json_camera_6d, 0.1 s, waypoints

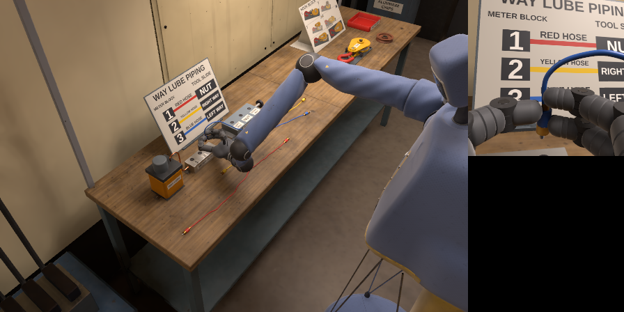R -132 -93 1845, -67 -47 57, 74 -47 48, 3, tips 0 -15 159, 15 6 161, -15 13 160. Base. Camera 1294, -2 -73 -68
{"arm": {"position": [-0.132, -0.093, 1.845], "rotation": [-0.045, -0.745, -0.666, 0.741, -0.472, 0.477], "gripper": 0.003, "thumb": [0.000, -0.015, 0.159], "index": [0.015, 0.006, 0.161], "middle": [-0.015, 0.013, 0.160]}, "base": [0.000, 0.000, 0.000]}

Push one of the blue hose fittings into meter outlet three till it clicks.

{"arm": {"position": [-0.125, -0.083, 1.852], "rotation": [-0.043, -0.731, -0.680, 0.745, -0.477, 0.466], "gripper": 0.000, "thumb": [0.000, -0.002, 0.151], "index": [0.015, -0.006, 0.153], "middle": [-0.015, 0.001, 0.154]}, "base": [0.000, 0.001, 0.001]}
